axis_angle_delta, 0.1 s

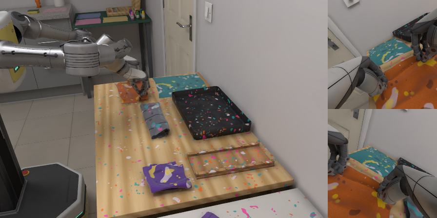R 643 -55 832, 4 15 -99, 100 1 4, 0, tips 18 45 133, 24 57 136, 7 59 135, -11 54 132. L 630 95 831, 4 -16 -99, -100 -2 -4, 0, tips 18 -46 132, 25 -60 134, 7 -60 134, -11 -57 131. Base. Camera 528 -1284 1427, 16 86 -49, 98 -20 -4

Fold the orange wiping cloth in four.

right position: 0.0 0.0 0.3; thumb: 0.0 0.6 -0.2; index: -0.1 -0.5 -0.2; middle: 0.0 0.0 0.0; ring: 0.0 0.0 0.0
left position: 0.0 0.0 0.4; gripper: 0.0; thumb: 0.0 -0.3 -0.1; index: 0.0 0.2 -0.1; middle: 0.0 0.0 0.0; ring: 0.0 0.0 0.0
base: 0.0 0.0 0.0
